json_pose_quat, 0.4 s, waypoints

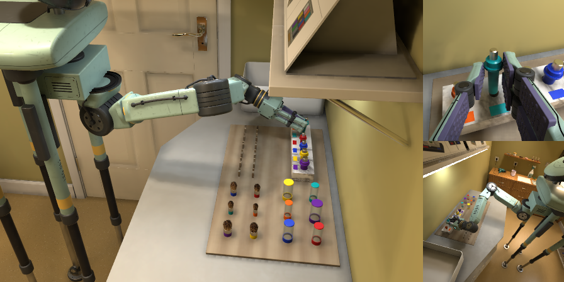R 821 222 94, 89 -22 -39, -24 -97 0, 22. Base. Camera 735 -1012 868, -15 81 -57, 99 16 -3
{"arm": {"position": [0.821, 0.222, 0.094], "rotation": [0.067, 0.828, -0.101, 0.547], "gripper": 0.022}, "base": [0.000, 0.000, 0.000]}

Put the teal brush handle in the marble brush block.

{"arm": {"position": [0.822, 0.222, 0.089], "rotation": [0.069, 0.828, -0.100, 0.548], "gripper": 0.014}}
